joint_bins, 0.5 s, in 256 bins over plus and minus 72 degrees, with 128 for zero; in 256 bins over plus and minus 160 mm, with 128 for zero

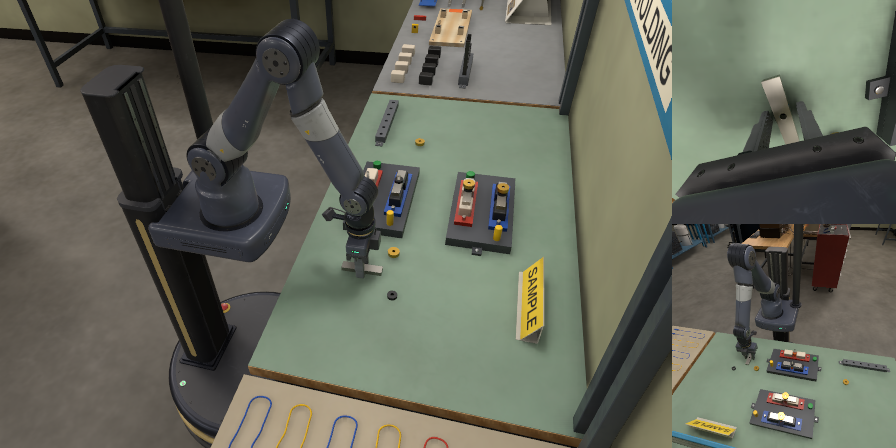R joints 8 43 109 0 28 -10, 419 -50 853, 1 0 -100, -3 100 0, 38. Torso joints 546. Base. Camera 657 -912 1816, -24 70 -67, 96 27 -6

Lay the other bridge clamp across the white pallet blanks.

128 128 128 128 128 128 27 128 128 128 128
